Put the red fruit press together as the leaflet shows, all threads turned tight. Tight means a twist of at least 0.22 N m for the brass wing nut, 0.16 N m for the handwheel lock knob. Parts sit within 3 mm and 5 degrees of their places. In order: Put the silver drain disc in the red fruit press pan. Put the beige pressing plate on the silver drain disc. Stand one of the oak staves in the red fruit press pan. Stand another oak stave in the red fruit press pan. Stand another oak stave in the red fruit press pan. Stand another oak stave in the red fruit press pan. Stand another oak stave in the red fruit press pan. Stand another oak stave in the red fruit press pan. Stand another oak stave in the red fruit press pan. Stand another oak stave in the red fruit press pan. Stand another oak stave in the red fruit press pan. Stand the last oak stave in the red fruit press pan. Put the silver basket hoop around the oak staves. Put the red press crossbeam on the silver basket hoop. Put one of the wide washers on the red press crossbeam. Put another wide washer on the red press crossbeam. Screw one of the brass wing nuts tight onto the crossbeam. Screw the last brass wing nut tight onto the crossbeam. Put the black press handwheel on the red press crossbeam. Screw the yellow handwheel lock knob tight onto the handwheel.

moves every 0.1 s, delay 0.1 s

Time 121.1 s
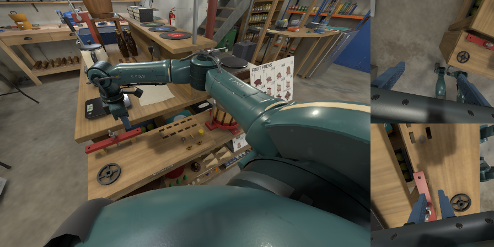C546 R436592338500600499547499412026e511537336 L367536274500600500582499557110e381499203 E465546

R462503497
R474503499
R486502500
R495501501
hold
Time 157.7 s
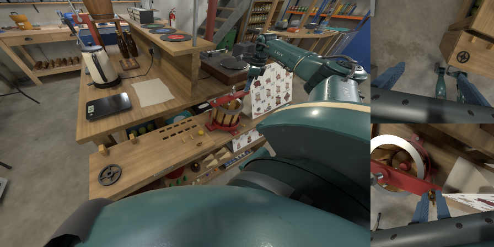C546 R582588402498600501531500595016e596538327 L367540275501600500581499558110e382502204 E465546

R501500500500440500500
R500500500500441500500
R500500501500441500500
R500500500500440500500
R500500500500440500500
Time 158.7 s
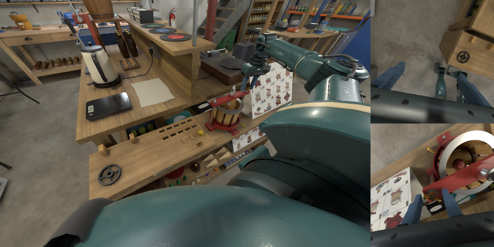C546 R582587402498600501407499464042e596538327 L367540275501600500581499558110e382502204 E465546

R500500500500441500500
R500500500500441500500
R500500500500440500500e500496500 Le500500500
R500500500500440500500
R500499500500441500500
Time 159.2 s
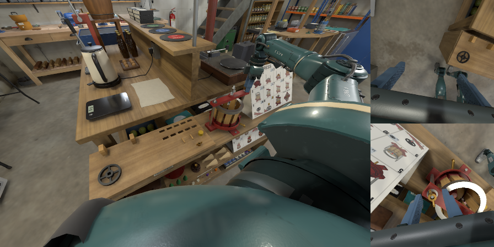C546 R582588402498600501492501400042e595537327 L367540275501600500581499558110e382502204 E465546

R500500500500441500500
R500500500500440500500
R500500500500440500500
R500500500500441500500
R500500500500445500460
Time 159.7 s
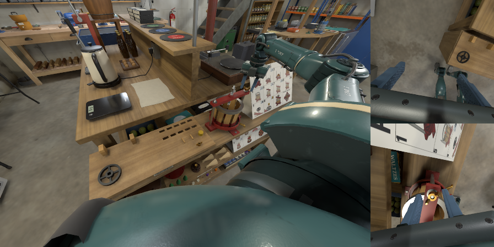C546 R582587402498600501586502450042e596537327 L367540275501600500581499558110e382502204 E465546

R500500500500465500460
R500500500500487500460
hold
R500500500500505500500
R500500500500526500500
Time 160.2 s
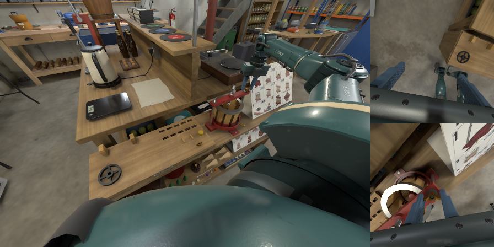C546 R582587402498600501600502501033e596538327 L367540275501600500581499558110e382502204 E465546

R500500500500547500500
R500500500500557500500
R500500500500559500500
R500500500500560500500
R500500500500560500500e500497500 Le500500500
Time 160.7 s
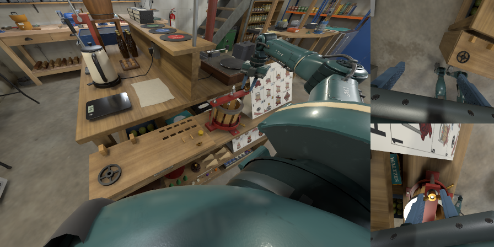C546 R582587402498600501569502428033e596538327 L367540275501600500581499558110e382502204 E465546

R500501500500560500500
R500501500500560500500
R500501500500559500500
R500501500500559500500
R500501500500560500500
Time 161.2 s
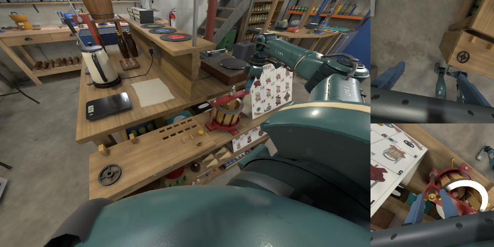C546 R582588402499600501465501406033e596538327 L367540275501600500581499558110e382502204 E465546

R500501500500560500500
R500501500500560500500
R500501501500560501500
R500501501500559501500
R500501501500559500500
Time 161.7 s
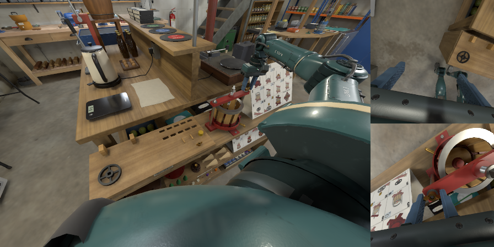C546 R582588402499600501400499492033e596538327 L367540275501600500581499558110e382502204 E465546

R500501501500560500500e500497500 Le500500501
R500501500500560500500
R500501500500560500500
R500501500500560500500
R500501500500559500500
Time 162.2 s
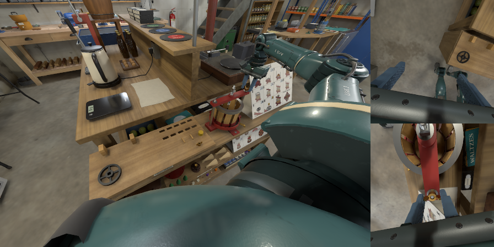C546 R582588402499600501449499586033e595537327 L367540275501600500581499558110e382502204 E465546

R500501500500559500500
R500501500500560500500
R500501500500560500500
R500501500500560500500
R500501500500556500500
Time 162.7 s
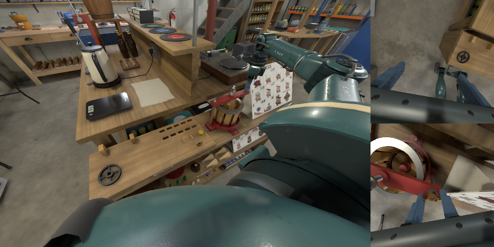C546 R582588402498600501555500583033e595538327 L367540275501600500581499558110e382502204 E465546

R500501500500535500500
hold
hold
hold
R500500500500475500510
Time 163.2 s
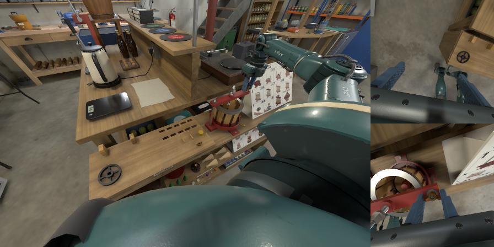C546 R582588402498600501590501543033e595538327 L367540275501600500581499558110e382502204 E465546

R500500500500450500500
R500500500500442500500e501497500
R500500500500441500500
R500500500500441500500
R500501500500441500500
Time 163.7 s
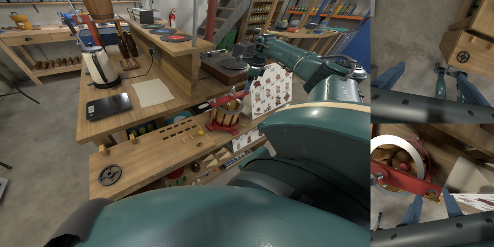C546 R582588402498600501531500595043e595538327 L367540275501600500581499558110e382502204 E465546

R500500501500441500500
R500499500501441500500
R500500500500441500500
R500500500500441500500
R500500500500441500500
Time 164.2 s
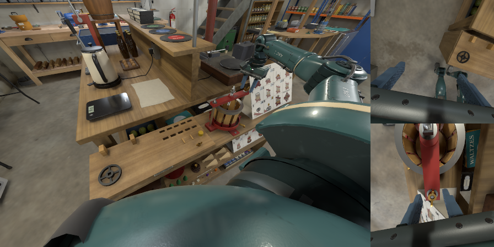C546 R582588402499600501429499570043e595539327 L367540275501600500581499558110e382503204 E465546

R500500500500441500500
R500500500500441500500
R500500500500441500500
R500500500500441500500e501496500 Le501500500
R500500500500441500500
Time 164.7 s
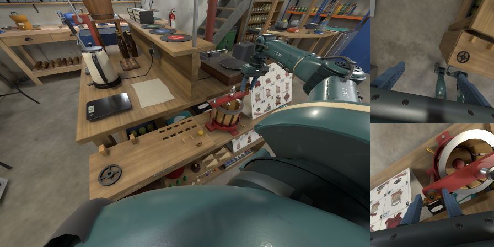C546 R582588402499600501406499467043e595539327 L367540275501600500581499558110e382503204 E465546

R501499500500441501500
R501500500500441500500
R500501500500441500500
R499500500500441500500
R500500500500441500500
